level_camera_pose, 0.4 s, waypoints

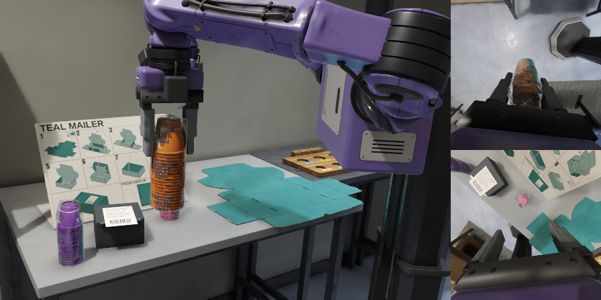R -103 204 1228, 0 100 -7, 2 7 100, 94. L -81 183 671, 0 100 0, 93 0 36, 54. Base. Camera 1347, 1 26 96, 100 -5 0
R474551557500600493502507600094 L480546418500600500593500536054 B500500500

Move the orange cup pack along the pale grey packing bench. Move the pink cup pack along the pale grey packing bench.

R475551558500600493503507600094 L480545418500600500593500536053 B479501417
